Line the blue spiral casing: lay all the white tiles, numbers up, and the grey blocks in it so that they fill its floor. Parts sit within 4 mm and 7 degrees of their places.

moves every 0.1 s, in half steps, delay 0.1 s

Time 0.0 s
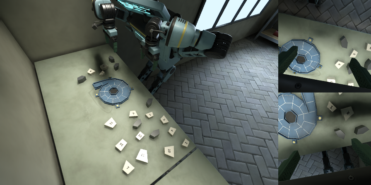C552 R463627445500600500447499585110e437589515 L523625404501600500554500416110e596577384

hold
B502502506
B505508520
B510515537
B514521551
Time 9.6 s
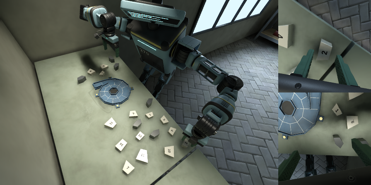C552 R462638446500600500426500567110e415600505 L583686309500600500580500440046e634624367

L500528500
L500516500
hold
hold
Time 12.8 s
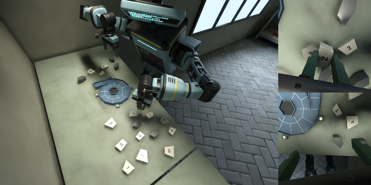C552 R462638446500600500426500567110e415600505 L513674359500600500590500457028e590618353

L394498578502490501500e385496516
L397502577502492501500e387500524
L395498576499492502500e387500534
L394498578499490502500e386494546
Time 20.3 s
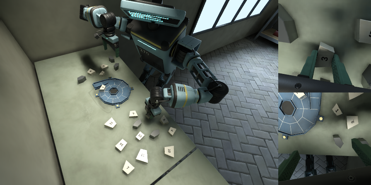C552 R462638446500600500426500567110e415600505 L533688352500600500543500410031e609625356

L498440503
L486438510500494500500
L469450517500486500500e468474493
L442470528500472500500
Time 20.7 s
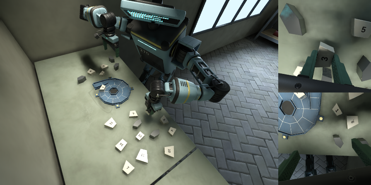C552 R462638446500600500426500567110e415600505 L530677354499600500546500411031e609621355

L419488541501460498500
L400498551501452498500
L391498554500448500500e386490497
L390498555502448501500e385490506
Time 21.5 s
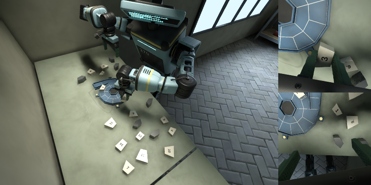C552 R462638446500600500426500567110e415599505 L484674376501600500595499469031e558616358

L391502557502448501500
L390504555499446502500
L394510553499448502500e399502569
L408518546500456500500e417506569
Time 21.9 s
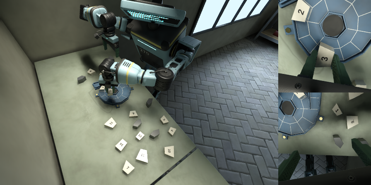C552 R462638446500600500426500567110e415600505 L460675389501600500600499508031e535618371

L426522534502464501500e435512560
L452520521501476503500
L477514509499488502500
hold
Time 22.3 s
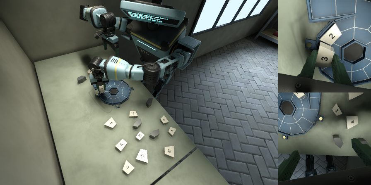C552 R462638446500600500426500567110e415600505 L449679394500600500596500526031e525620380

hold
hold
hold
L501502498
L502504497500498500500
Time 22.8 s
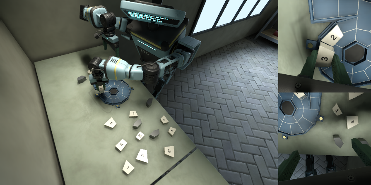C552 R462638446500600500426500567110e415600505 L448680394500600500596500527031e524620381

L503504495
L502506497
L501510498
L501514498
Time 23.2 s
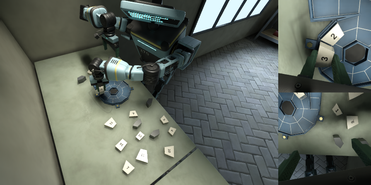C552 R462638446500600500426500567110e415600505 L449681393500600500596500528031e525621380

L501516498
L500516500
L499518502
L499518502
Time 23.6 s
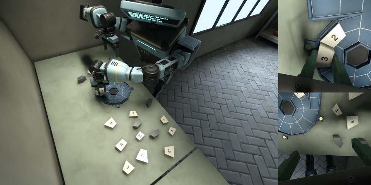C552 R462638446500600500426500567110e415600505 L449685393500600500596500528031e525623380

L499516502
L497510501
L497504501
L500504500500500500510
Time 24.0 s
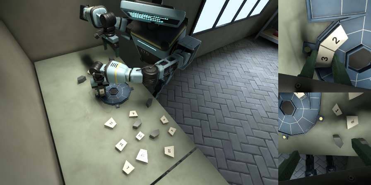C552 R462638446500600500426500567110e415600505 L449687394500600499596500528031e524625381

L500504500500500500508
hold
hold
L500498500
R497504501500504500500 L500490500
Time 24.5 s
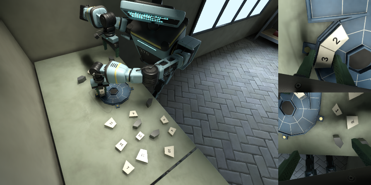C552 R462638446500600500426500567110e415600505 L449688394500600499596500528039e524625381

R490512500500508500500 L500478500
R477528501500518500500 L507462497500502500500
R463542501500530500460 L520452489500506500512
R451552501500542500460 L544462474500510500500e540472459
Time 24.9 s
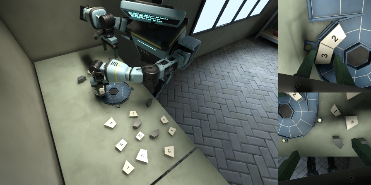C552 R460641446500600500431500572110e414602507 L449683393500600499596500528039e525622380

R444558501500550500460 L569480460500514500500e561480442
R438558502500552500500 L590494445500520500500e583492431
R437558500500554500500 L602498439500522500500e602496429
R438558502500554500500 L606500437500524500500e609498436
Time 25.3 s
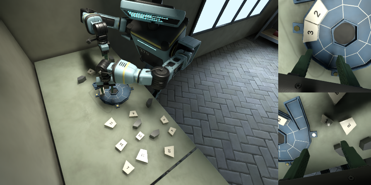C552 R446655447500600500466500594063e411611516 L466678384499600499599501515051e544618364

R438558502499552502500 L609500436501524498500e609502446
R438556502499552502500e496522527 L609500436501524498500e611498457
R436558502500554500500e498522525 L610502435501524498500
R436558502500554500500e498522521 L610500435500524500500
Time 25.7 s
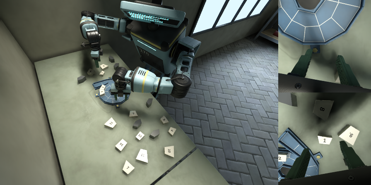C552 R434667447500600500501500600063e410615520 L487678372500600500600500499051e563618356

R440560503500550500500 L610504435498524499500
R448552501499544502500 L610500435498524499500
R458546501499536502500 L607500435500524500500
R473532501500522500500 L606500437500524500500e604500510
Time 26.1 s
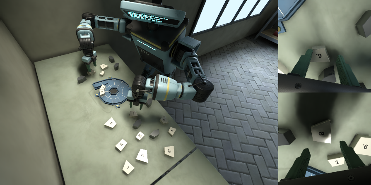C552 R420681447500600500541500591063e410621524 L515678356499600500598501478051e595620353

R487516501500510500500 L609500436498524499500
R496504499 L609500436498524499500
R500502500 L609502436499524497500
R501500498500500500500 L607504435498524499500
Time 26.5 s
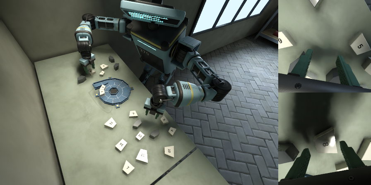C552 R417684448500600500548500587063e410622524 L536678343499600500593501462051e612620356

L602512439500524500500
L589522447500520500500
L572530455498516499500
L545526470498512499500
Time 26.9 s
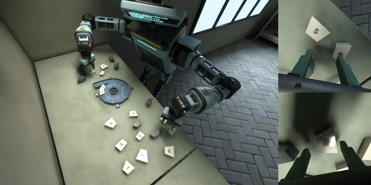C552 R417684447500600500549500587063e410622524 L560681329499600500584501446051e630624365

L522516486
hold
L500502500
hold
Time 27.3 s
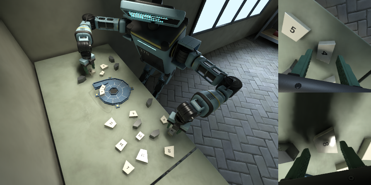C552 R417684447500600500549500587063e410622524 L565684327500600500582500443051e632624365

L500500500
hold
R499502502
R499506504
R498512506
R495516507
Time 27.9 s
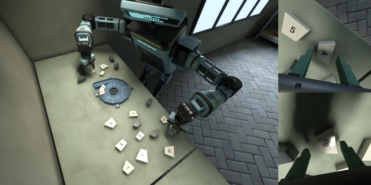C552 R417685448500600500548500587063e410622524 L565684327500600500582500443051e632624365

R497516505
R499516502
R500512500
R500508500
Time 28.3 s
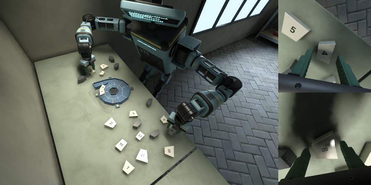C552 R416688449500600500548500587063e410624525 L565684327500600500582500443051e632624365

hold
hold
R501500498500500500460
R501500498500500500460
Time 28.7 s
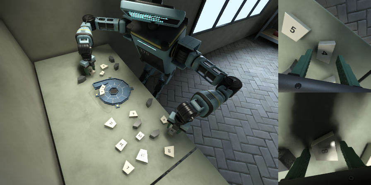C552 R416689449500600500548500587063e410624525 L565684327500600500582500443051e632624365

R500500500500500500460
R500500500500500500460
R500500500500500500490
R500500500500500500490
R500500500500500500490
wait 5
R500490500
R500478500
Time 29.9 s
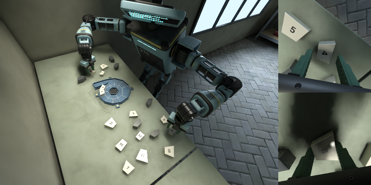C552 R416689449500600500548500587046e410624525 L565684327500600500582500443051e632624365

R500456500
R503438499500502500500
R515438489500508500500
R533452476500516500500e500476476
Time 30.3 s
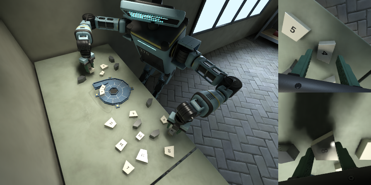C552 R417679448500600500550500587046e410620524 L565684327500600500582500443051e632624365

R559472456500530500500e501476450
R583488438500542500500
R601498426500550500500
R610500420498556499500
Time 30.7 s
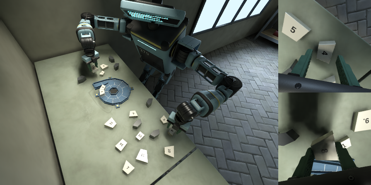C552 R429674440500600500567500575046e410617514 L565684327500600500582500443051e632624365

R613500420498558499500e527490385
R613498420498558499500e538486383 Le501492498
R610498420500558500500e548488387
R611498418498558499500
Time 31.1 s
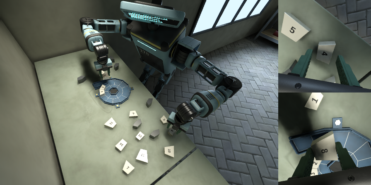C552 R457674420499600500594500535046e419614483 L565684326500600500582500443051e632622365

R612504421499558497500
R609506422499556497500
R594512433500548500500
R575520447500540500500
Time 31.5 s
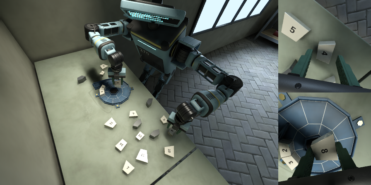C552 R481675402500600500600500493046e435615461 L565684326500600500582500443051e632622365

R545516466500526500500
R521508483498512499500
R506504495
R500500500500502500500
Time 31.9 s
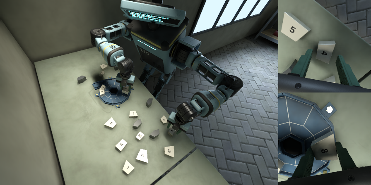C552 R490678396500600500597500477046e441617456 L565684326500600500582500443051e632622365

hold
hold
R497506501 L500502500
R494514501 L500506500500502500500
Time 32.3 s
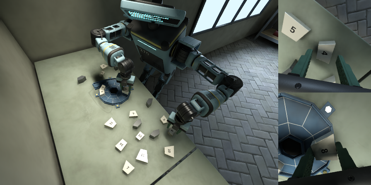C552 R490678396500600500597500476046e441617455 L565684326500600500582500443051e632622365

R493522503 L500512500
R496526502 L500518500
R497526501 L500520500
R500520500 L500518500
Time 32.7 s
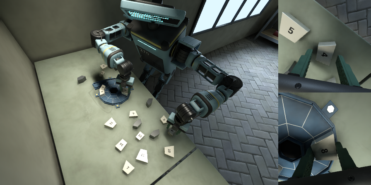C552 R489683396500600500597500476046e441619456 L565687326500600500581500442051e632623365

R500514500 L500514500
R500510500 L500508500
R500506500
hold
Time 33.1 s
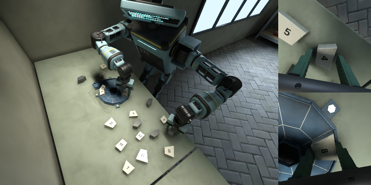C552 R489686396500600500597500476046e441622456 L565690326500600500581500442051e631623365

hold
R500502500500502500510 L500500500500500500460
R500502500500502500508 L500500500500500500460
L500500500500500500460
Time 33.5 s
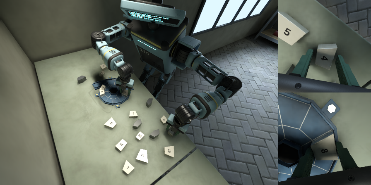C552 R489687396500600500597500475055e441622456 L565690327500600500581500442042e631623365

hold
hold
hold
R500490500 L500492500
R499478502500498500500e500478500 L500480500
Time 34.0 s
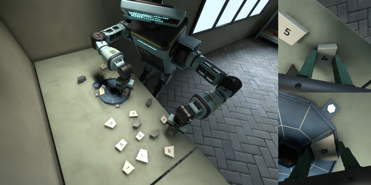C552 R489687396500600500597500475054e441622456 L565690327500600500581500442034e631623365

R497462505500492500500e493474507 L500456500
R492454509500484500500e492476509 L498438503500502500500
R479464520500464500500 L486436510500508500500
R469484532500444500489 L468446519500516500500
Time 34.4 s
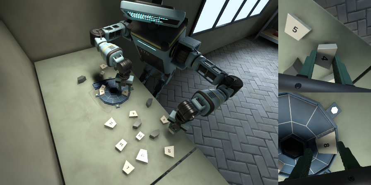C552 R487678398500600500599500485054e440617457 L565679327500600500581500441034e632623365

R458498544500426500500 L439470533500526500500
R452498549500412500500 L414488545500536500500
R448500552500408500500 L400498555499544497500
R448500552499406502500 L392498559498550499500
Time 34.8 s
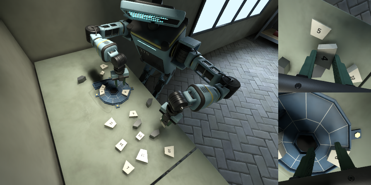C552 R478677408500600500590500543043e431617466 L549674335500600500565500424034e624620361

R448500552499408502500e459498560 L389498560500550500500e412490469
R448500552502406501500e463498562 L388500562502550501500e403488472
R448500552502406501500e466502561 L389500560500550500500e394490481
R450500553500406500500e468504565 L387498559499550502500e393494487
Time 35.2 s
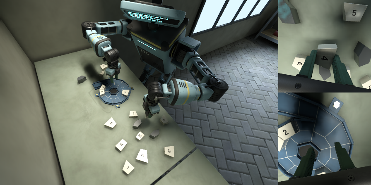C552 R466677419500600500540500591043e421617479 L525674348501600500532500405034e604618354

R448502554502406501500e471504567 L386498560499550502500e388498494
R448500552502408501500e475504565 L391498561500548500500e388496504
R449500550502408501500e477502569 L391500561500548500500e387494513
R450502553500406500500 L389500560499550502500e386498522
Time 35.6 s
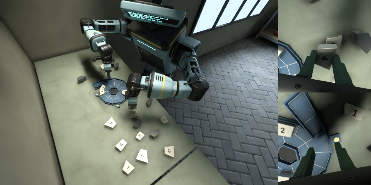C552 R453677432500600500463500593043e413618498 L496674363501600500489500401034e573617354

R451504551500406500500 L389498560499550502500e387498532
R451510551501408503500 L388500562500550500500e384500542
R456520543501422503500 L387502559499548502500e391506549
R466530535502438501500 L393510558501548503500e393512558
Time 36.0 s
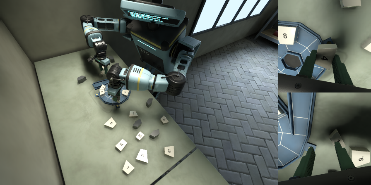C552 R443680443500600500413500550043e410620513 L471674376501600500453500412034e547618363

R478524521500460500500 L409518549501542503500e410510557
R489514509500480500500 L425524539499532502500
R498506503502492501500 L454522522499520502500
L477512509499510502500
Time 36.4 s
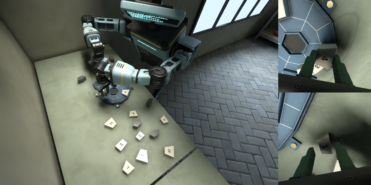C552 R440684446500600500405500531043e410622517 L455679385500600500432500427034e531620374

R501500498500500500500 L493506503
L500500500500500500500
hold
hold
R500502500 L501502498
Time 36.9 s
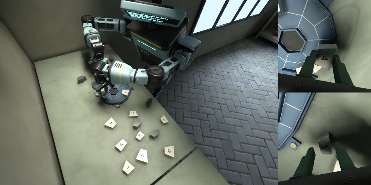C552 R440684446500600500405500531043e410622517 L454679385500600500431500428034e530621375

R501506503 L504506498500498500500
R501512503 L503512499
R501516503 L500514500
R499518502 L500516500
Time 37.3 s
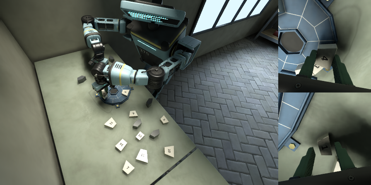C552 R440686446500600500405500531043e410623517 L454682385500600500431500427034e531622374

R500516500 L500518500
R500512500 L498518499
R500508500 L498518499
L499514502
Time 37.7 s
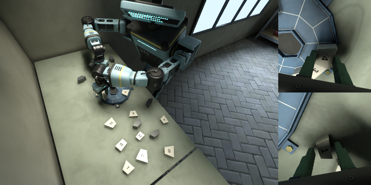C552 R440689446500600500405500531043e410624517 L454685385500600500431500427034e530624375

L497512501
hold
L498502499
hold
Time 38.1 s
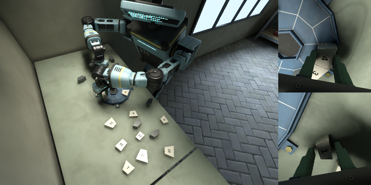C552 R440689446500600500405500531043e410624517 L454687385500600500431500428034e530626375

R500500500500500500460 L499502497500500500510
R500500500500500500460 L499502497500500500508
R500500500500502500463 L500500500
R500500500
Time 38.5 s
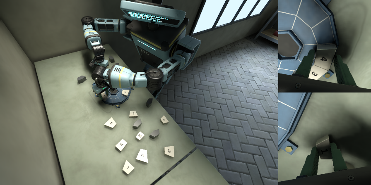C552 R440689446500600500405500531025e410624517 L454688385500600500431500428042e530626375

R500500500500500500500
hold
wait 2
R500492500 L500490500
R500480500 L500478500
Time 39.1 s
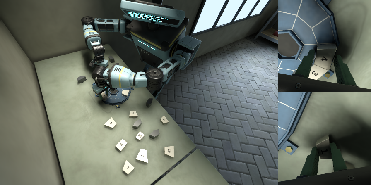C552 R440688446500600500405500532025e410624517 L454687385500600500431500428042e530625375

R502456497 L506462495
R505440489500504500500 L515452486500500500518
R514438466500514500500 L535460463e535472470
R525452442500524500500 L554480442500498500500
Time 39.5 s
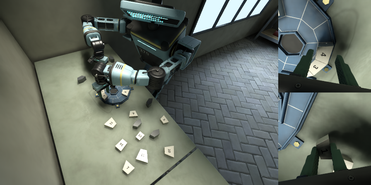C552 R440679444500600500406500535025e410621516 L456679383500600500431500428054e532622373

R535476413500536500500e515480406 L568492421
R543498394500542500500e524490390 L578498410500498500500
R543514398500540500500e529500397 L583502407500498500500
R534524419498534499500 L584502409500498500500
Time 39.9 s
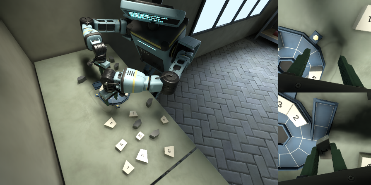C552 R449675425500600501419499558025e414617496 L472677365500600500432500426060e547619363

R519520447498522499500 L584498409500496500500
R510512475500510500500 L584500409e578500474
R504504491 L584500409500498500500e577494480
R501502498 L582500408500498500500
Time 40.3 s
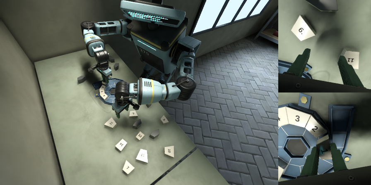C552 R453678415500600500428500570025e419619484 L491677345500600500434500425060e566620355

R500500500498500499500 L582504408500498500500
L581514410500496500500
L570524422
L556530436498498499500e528508498
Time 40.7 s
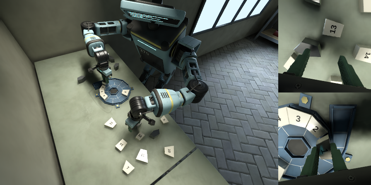C552 R453678415500600500428500570025e419619484 L509679325500600501435500424060e580621353

R499500502 L534526460
L517516482
L506508495
hold
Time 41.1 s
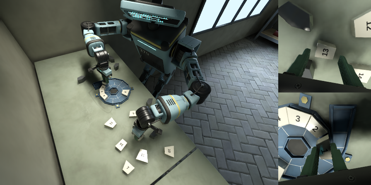C552 R453679415500600500428500570025e418619484 L516684318500600500436500423060e585623352

hold
hold
R500504500 L498502499
R502508501 L498506499
R502512501 L500512500
